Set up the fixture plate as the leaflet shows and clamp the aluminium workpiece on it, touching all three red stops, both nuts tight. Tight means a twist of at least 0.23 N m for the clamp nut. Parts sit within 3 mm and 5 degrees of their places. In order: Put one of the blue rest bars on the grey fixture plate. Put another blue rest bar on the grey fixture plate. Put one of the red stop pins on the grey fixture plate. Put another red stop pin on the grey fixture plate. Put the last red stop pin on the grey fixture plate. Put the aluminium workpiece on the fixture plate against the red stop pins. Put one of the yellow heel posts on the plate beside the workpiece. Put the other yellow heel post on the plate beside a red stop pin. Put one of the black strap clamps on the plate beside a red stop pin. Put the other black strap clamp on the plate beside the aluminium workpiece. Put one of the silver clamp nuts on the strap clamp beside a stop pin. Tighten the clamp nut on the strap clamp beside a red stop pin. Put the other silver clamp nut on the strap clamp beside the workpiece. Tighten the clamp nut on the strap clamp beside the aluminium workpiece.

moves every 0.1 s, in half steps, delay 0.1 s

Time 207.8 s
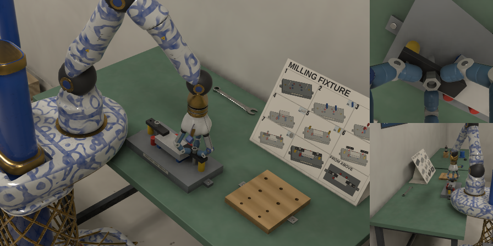C536 R517779586499600500425499566025t500479633i518510633m482510633e466654592

hold
R497500501501494498500t500505500i495498500m505497500
R500500500501490498500
R500500500500492500500t500505500i495498500
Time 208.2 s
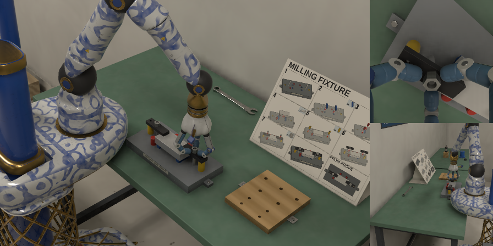C536 R517779586500600500423500563020t500482633i516509633m484509633e465654591

R500500500500504500500t500501499i498499498m502499498
R500500500500546500500t500502498i496497497m504497497
R500500500500588500500t500504497i494496495m506496495
R500498500500606500500m506496496
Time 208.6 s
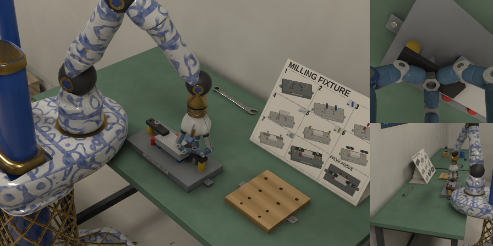C536 R517779586500600500438500578014t500484632i513507632m487508632e466654593

R500498500500608500500t500504498i493497496m506496496
R500498500499608502500t500505497m507496495
R500498500499610502500i492496495
R500498500500608500500
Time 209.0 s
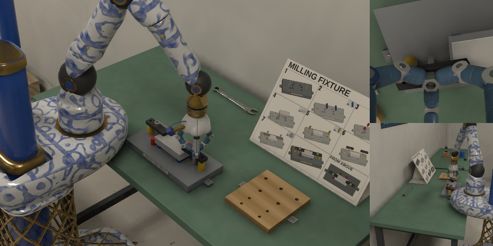C536 R517779586500600500515500599013t500485632i512507632m488507632e467654598

R500498500500608500500m507495495
R500498500500610500500
R500498500500610500500
R500498500500610500500
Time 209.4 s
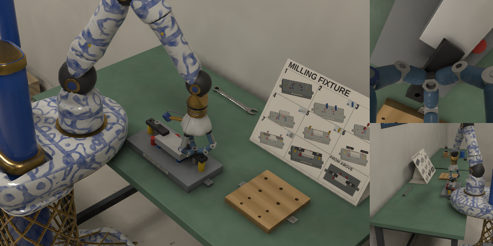C536 R517779586501600500588500547012t500485632i512507632m487507632e468654603

R500498500499610502500
R498498499500610500500
R498500499500608500500i494497496m507496495
R498500499500610500500
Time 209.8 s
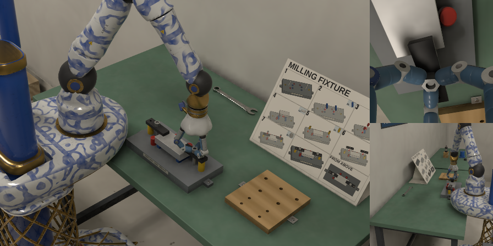C536 R517780586500600500594500467012t500485631i512507632m487507632e470654609

R500498500500608500500
R500498500500610500500
R500500500500610500500
R500500500500608500500
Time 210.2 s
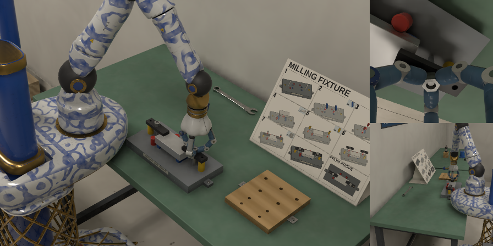C536 R517780586500600500549500413012t500485631i512507632m488507632e471656614

R500498500500608500500
R500498500500608500500
R500500500500610500500
R500500500500610500500
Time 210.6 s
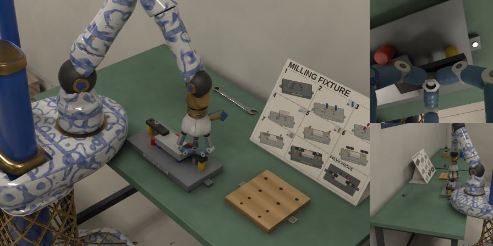C536 R517780586500600500469500405012t500485631i512507632m487507632e473658621

R499500502500600500500
R500500500500562500500
hold
Rt500503498i495497497m506496497
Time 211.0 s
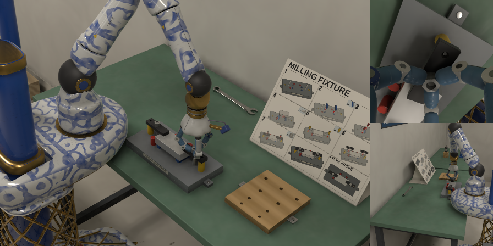C536 R517780586500600500422501438012t500485631i512507632m488507632e475659625

R500498500500500500500i496498497m504497497
hold
Rt500503498
Rt500502499i497498498m503498498
R500500500500496500500t500501500i499499500m501499500
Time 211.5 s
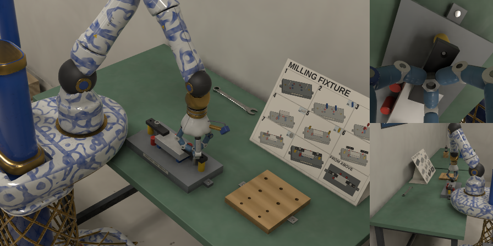C536 R517780586500600500422501438013t500485632i512507632m487507632e475659625

R500500500500488500500t500499500i501500500m499500500
R500498500500472500500t500499500i501501500m499501500
R500500500500452500500t500498500i502501500m498501500
R500500500500426500500t500497500i502501500m498502500
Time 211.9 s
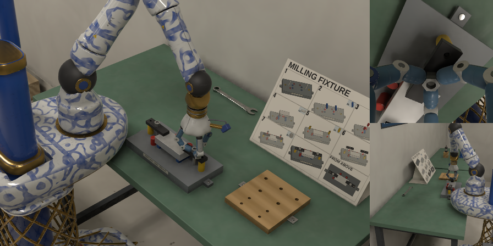C536 R517779586500600500442500418017t500483632i514508632m486508632e474658623

R500500500500406500500t500497500i503501500m497502500
R500498500500398500500i503501500
R500498500500394500500i503501500
R500498500500394500500
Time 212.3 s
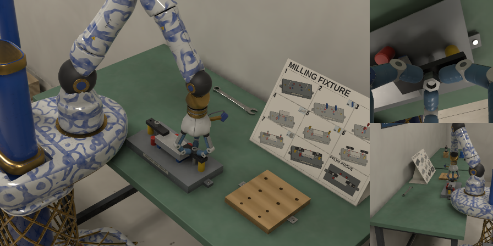C536 R517779586500600500515500401023t500481632i517510632m483509632e472656617

R500500500500396500500t500499500
R500500500500394500500
R500498500500396500500i500500501
R500498500500398500500
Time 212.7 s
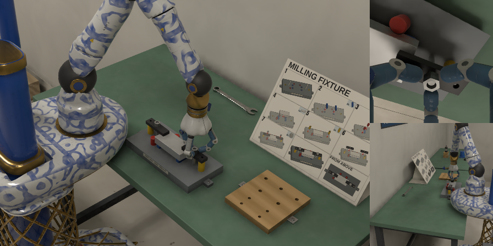C536 R517779586500600499575500434024t500480632i518510632m483509632e470655611

R500500500502404501500t500500501
R500500500502438501500
Rm499501501
hold
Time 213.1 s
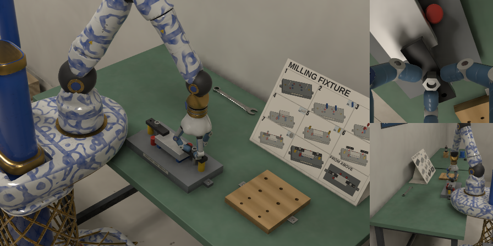C536 R517779586500600500597500475024t500480633i518510633m483510633e469654608

hold
Rt500503500i497499500m503499500
Rt500505500i495497500m505497500
Rt500505500
Rt500504500i495497500m505497500
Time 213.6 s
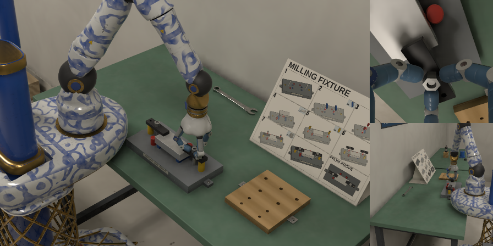C536 R517779586500600500597500475017t500483633i515508633m485509633e469654608

Rt500504500i495497500m505497500
Rt500503497i494497496m506497496
Rt500511491i484491486m515491486
Rt500518484i476486475m523487475
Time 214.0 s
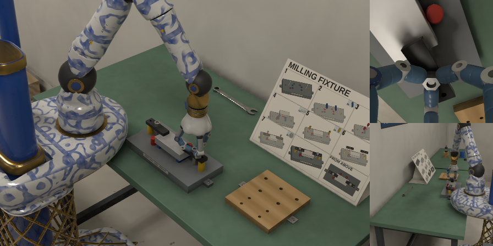C536 R517779586500600500597500475012t500485633i512507633m488507633e470654608

Rt500519484i475486473m525486474
R500498500t500518485i475486474m524486475
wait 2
R500498500500504500500
R500498500500532500500
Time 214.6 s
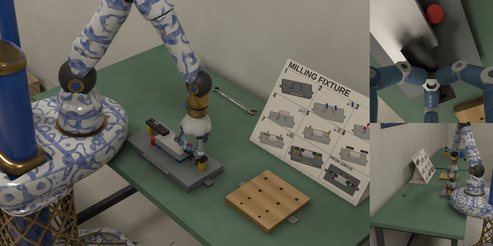C536 R517780586500600500596500473011t500486632i512507632m488507632e470654608

R500498500500560500500
R500498500500560500500
R500498500500548500500
R500498500500540500500
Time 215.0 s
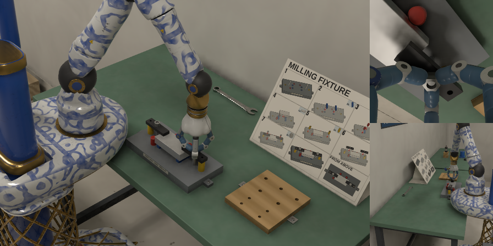C536 R517780586500600500578500438011t500486632i512507632m488507632e470655610

R500498500500540500500
R500498500498540499500
R500498500498540499500
R500498500500540500500
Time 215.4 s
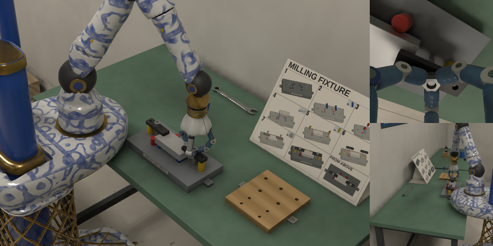C536 R517780586500600500559500419011t500486632i512507632m488507632e471655613

R500498500500540500500
R500498500500540500500
R500498500500540500500
R500498500500540500500
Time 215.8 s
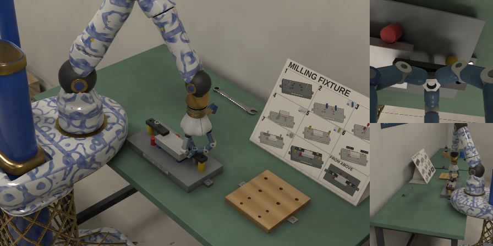C536 R517780586500600500533500405011t500487632i512507632m488507632e471656615

R500498500499538502500
R500498500499528502500
R500498500500518500500
R500498500500516500500
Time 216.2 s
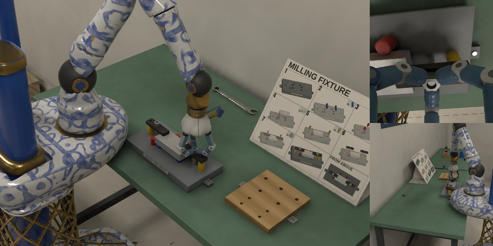C536 R517780586500600500508500400011t500486632i512507632m488507632e472656617

R500500500500498500500
hold
hold
hold
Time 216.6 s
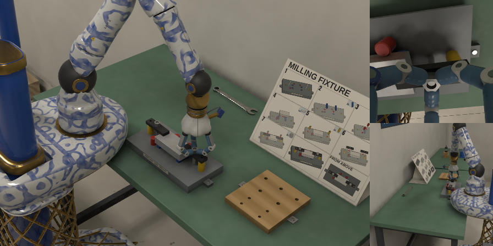C536 R517780586500600500509500400011t500487632i512507632m488507632e472656617

hold
R500500500500508500500
R500500500500516500500
R500500500500518500500
R500500500500520500500
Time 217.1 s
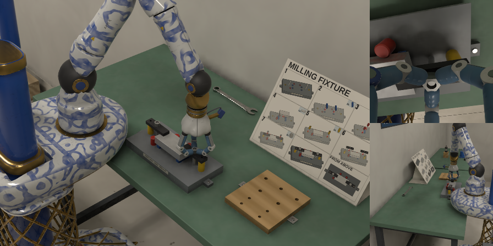C536 R517780586500600499501499400011t500486632i513507632m488508632e472656617

R500500500500520500500
R500500500499518502500t500518486i474487474m523484475
R500500500499512502500
hold
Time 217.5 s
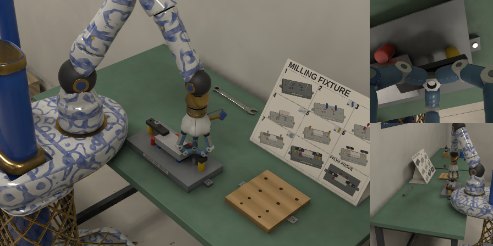C536 R517780586500600499490499400012t500486632i513506632m489508632e472657619

hold
R500500500502494501500t500514490i478490481m519487482
R500498500502486501500t500505497i492496495m507495495
R500498500500482500500t500499500i500500501m500501500
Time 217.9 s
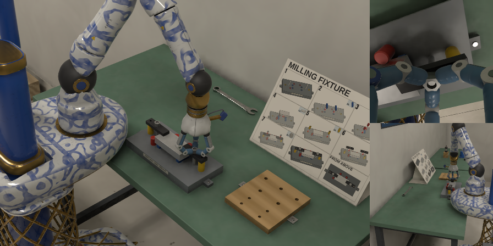C536 R517779586500600500495500400011t500486632i512507632m488507632e472656618

R500498500500482500500t500498500i501500500m499501500
R500498500500488500500t500498500i502501500m499502500
Rt500498499i502501499m499501499
Rt500495499i505503499m495503499
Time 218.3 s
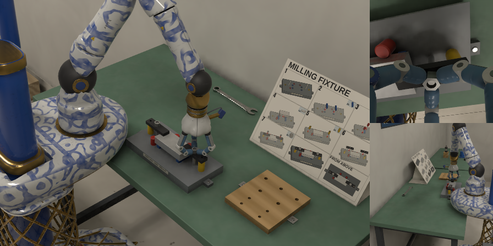C536 R517779586500600500504500400016t500484632i514508633m487509633e472656617

Rt500494500i505503500m494503500
Rm495502500
R500496500
R500476500t500494500i506503500m494503500
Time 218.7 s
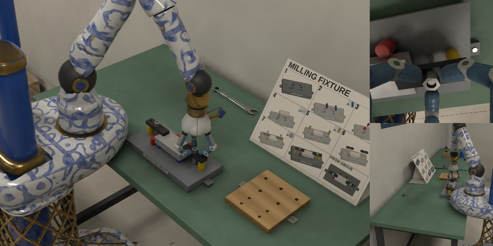C536 R517779586500600500504500400027t500478632i519511633m481511632e472656617

R500450500t500489502i510506502m490505502
R500422500t500487506i514508508m486508508
R500404500t500485513i513508512m488507512
R500402500i510506510m490506511
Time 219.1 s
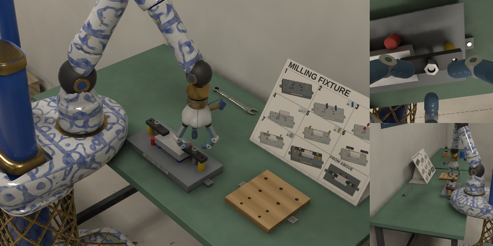C536 R517766586501600500504500400053t500466636i530517638m470517637e460650616

R500410500m495503506
R502428501
R502450501
R500474500t500500499
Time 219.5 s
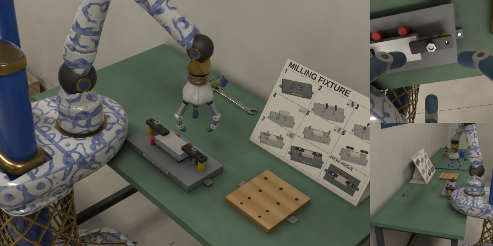C536 R517748586501600500504500400070t500458646i538522645m463522646e450647613

Rt500499500
hold
hold
hold
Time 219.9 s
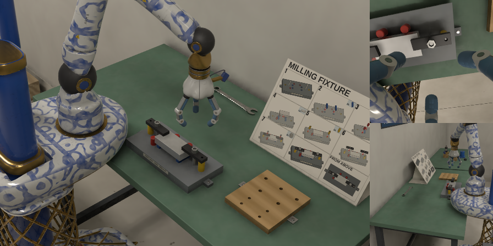C536 R517747586500600500504500400070t500457646i538522645m463522646e450647613

hold
hold
hold
hold
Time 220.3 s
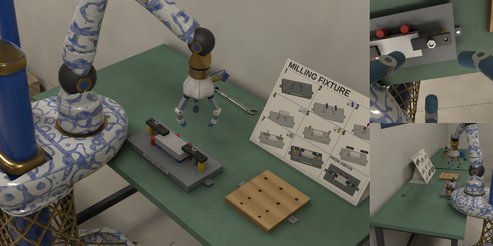C536 R517747586500600500504500400070t500457646i538522645m463522646e450647613

hold
hold
hold
hold
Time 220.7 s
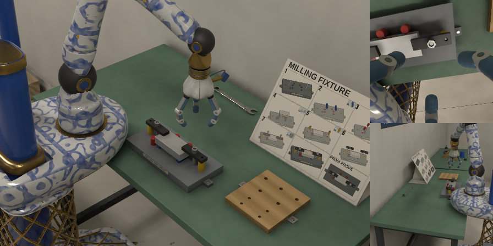C536 R517747586500600500504500400070t500457646i538522645m463522646e450647613

done
